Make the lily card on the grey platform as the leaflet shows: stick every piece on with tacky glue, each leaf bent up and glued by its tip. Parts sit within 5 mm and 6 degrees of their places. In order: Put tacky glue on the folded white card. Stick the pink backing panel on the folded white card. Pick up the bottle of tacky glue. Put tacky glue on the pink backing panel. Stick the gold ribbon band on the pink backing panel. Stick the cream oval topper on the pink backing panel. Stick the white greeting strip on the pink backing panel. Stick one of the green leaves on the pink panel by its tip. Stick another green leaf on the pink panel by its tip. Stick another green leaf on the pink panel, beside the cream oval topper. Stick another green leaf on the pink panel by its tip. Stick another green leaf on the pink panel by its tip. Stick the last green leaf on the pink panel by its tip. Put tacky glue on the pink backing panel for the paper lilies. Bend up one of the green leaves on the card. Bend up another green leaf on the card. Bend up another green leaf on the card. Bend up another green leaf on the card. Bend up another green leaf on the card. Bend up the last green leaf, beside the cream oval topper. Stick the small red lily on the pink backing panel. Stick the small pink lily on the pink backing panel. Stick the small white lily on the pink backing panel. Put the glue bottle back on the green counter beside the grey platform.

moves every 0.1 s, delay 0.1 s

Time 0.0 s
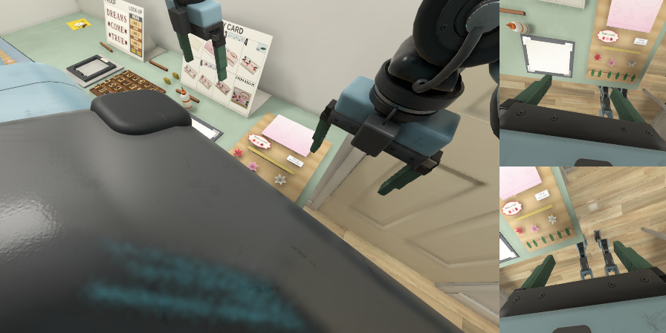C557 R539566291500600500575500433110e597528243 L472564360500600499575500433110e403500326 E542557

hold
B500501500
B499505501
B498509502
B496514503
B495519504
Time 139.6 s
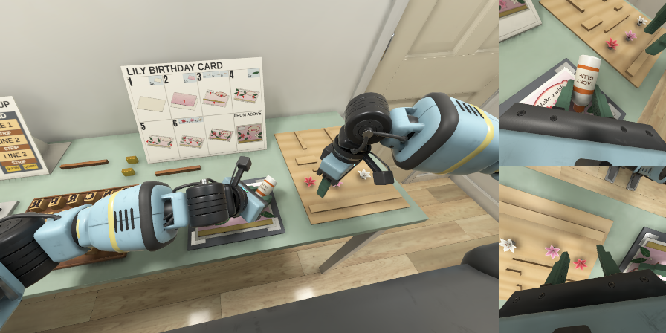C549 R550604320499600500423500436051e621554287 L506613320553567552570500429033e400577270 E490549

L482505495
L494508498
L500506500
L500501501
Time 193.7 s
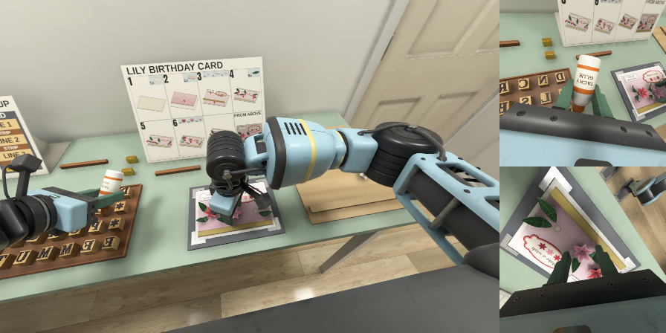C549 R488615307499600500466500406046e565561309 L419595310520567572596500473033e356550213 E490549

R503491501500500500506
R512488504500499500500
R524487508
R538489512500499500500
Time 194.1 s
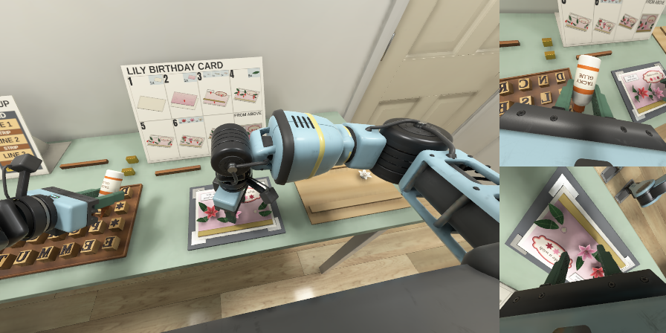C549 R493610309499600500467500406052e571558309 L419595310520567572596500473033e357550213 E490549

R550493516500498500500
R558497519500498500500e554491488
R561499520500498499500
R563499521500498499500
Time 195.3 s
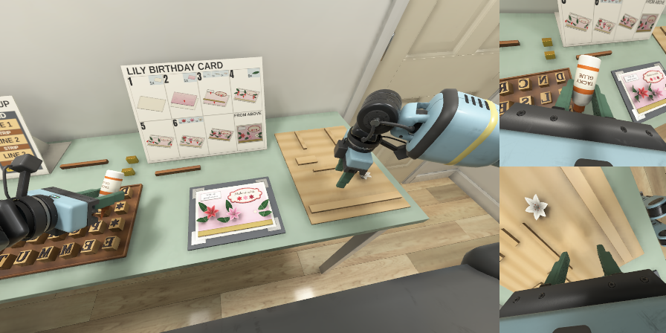C549 R570609334499600500476500403052e627550281 L419595310520567572596500473033e356550213 E490549

R555503518500498500500
R541503513500498499500
R525502508
R511501504
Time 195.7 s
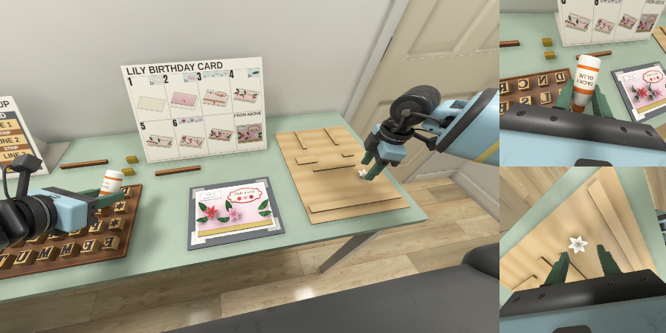C549 R589610340499600500478499402052e631549276 L419595310520567572596500473033e356550213 E490549

hold
hold
hold
R499503501
R499507501
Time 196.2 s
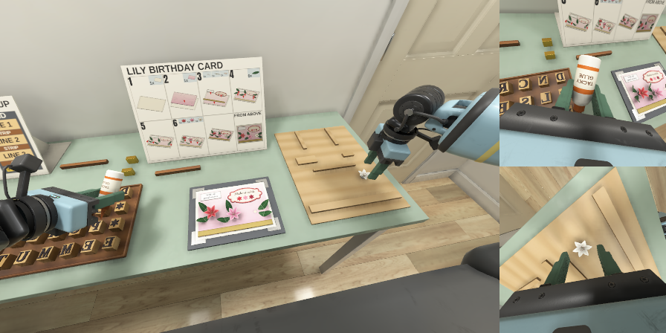C549 R590611341500600500478500402052e631550276 L419595310520567572596500473033e356550213 E490549

R499511501
R500513501
R500511501
R500507501
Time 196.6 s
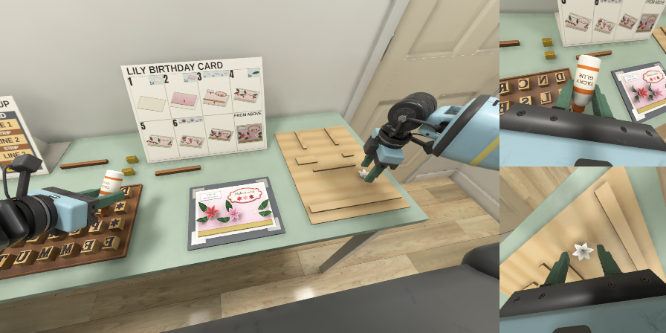C549 R589615341500600500478500402052e630551276 L419595310520567572596500473033e356550213 E490549

hold
hold
hold
R500500500500500500497
hold
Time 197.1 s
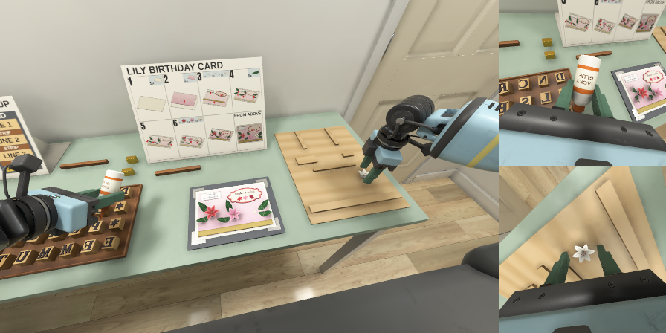C549 R589616341500600500478500402052e630551276 L419595310520567572596500473033e356550213 E490549

R500500500500500500497
hold
R500500500500500500497
hold
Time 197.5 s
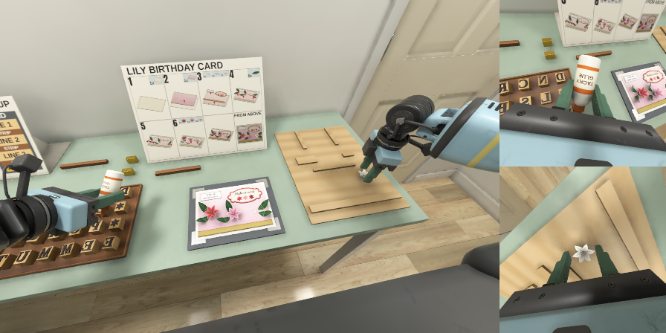C549 R589616341500600500478500402043e630551276 L419595310520567572596500473033e356550213 E490549

R500500500500500500497
hold
R500500500500500500497
hold
hold
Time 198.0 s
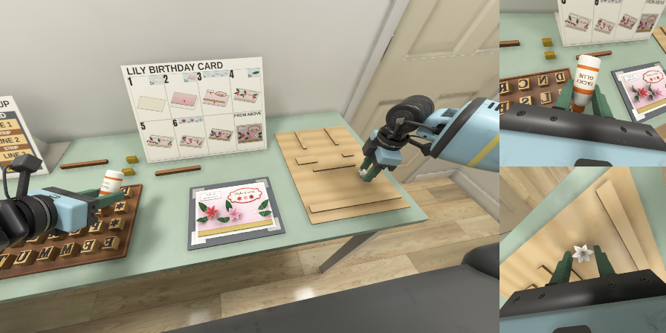C549 R589616341500600500478500402040e630551276 L419595310520567572596500473033e356550213 E490549

hold
R500497500
R498492499
R490486496e500493501
R480483493500501500500
R465484488
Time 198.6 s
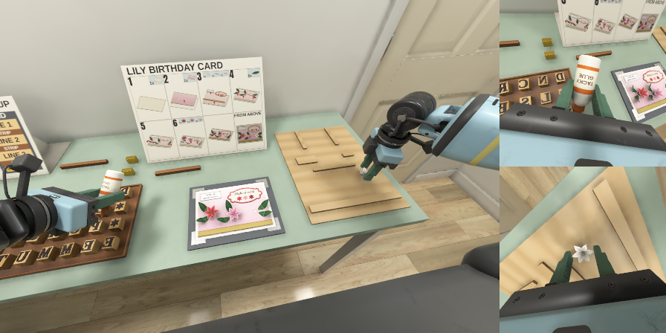C549 R586612340500600500478500402040e630549277 L419595310520567572596500473033e356550213 E490549

R452488483500502500500
R443493480500503500500
R439496478500503500500e479502523
R439499478500502500500e474503526
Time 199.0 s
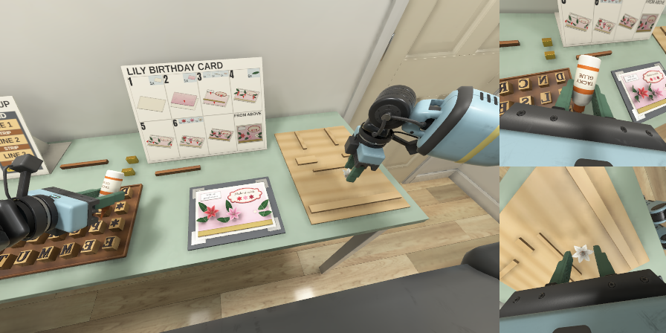C549 R564607332500600500475500403040e623550285 L419595310520567572596500473033e356550214 E490549

R441500479500502500500e470505527
R440500479499503501500e467506527
R438499479500503501500e460505528
R439501478500503500500e456506527
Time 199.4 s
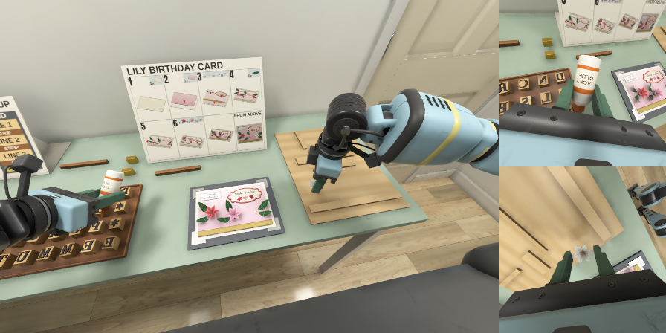C549 R538607323500600500471500404040e608552297 L419595310520567572596500473033e356550214 E490549

R442502479e453506524
R444503480500502500500
R447504481500503501500
R460504485
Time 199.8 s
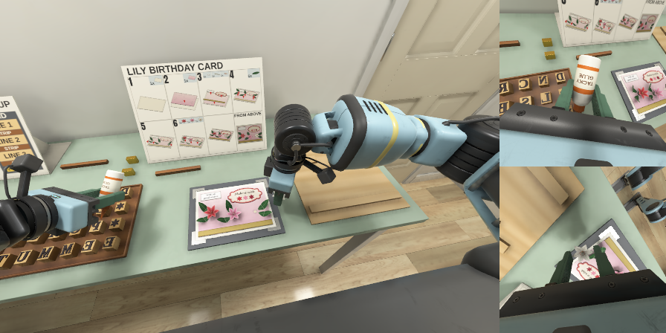C549 R512608314500600500467500405040e587556307 L419596310520567572596500473033e356550214 E490549

R475502491
R489501496
hold
hold
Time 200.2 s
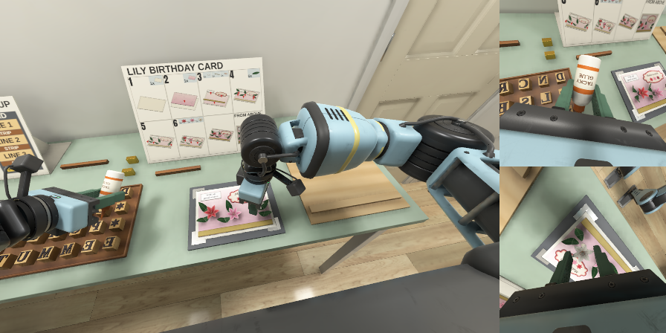C549 R503609310500600500466500406040e580557308 L419596310520567572596500473033e356550214 E490549

hold
R500503500
R499507500
R499512501
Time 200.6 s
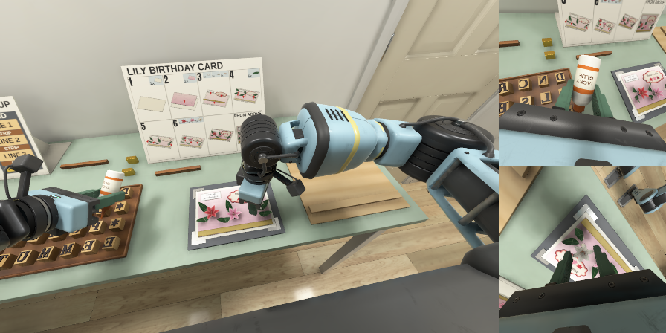C549 R503610310499600500466500406040e580558308 L419596310520567572596500473033e356550214 E490549

R499514500
R500512500
R500507500
R500503500
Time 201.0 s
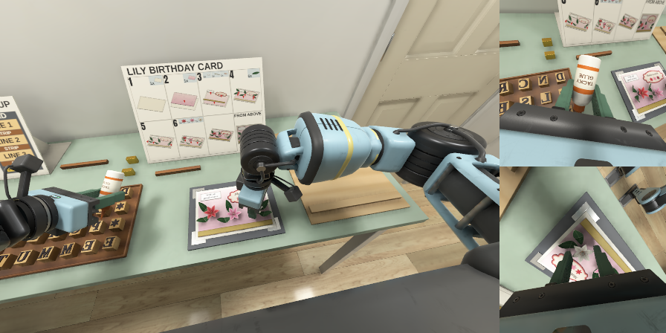C549 R502615310499600500466500406040e580560307 L419596310520567572596500473033e356550214 E490549

hold
hold
R500501500500501500506
hold
hold
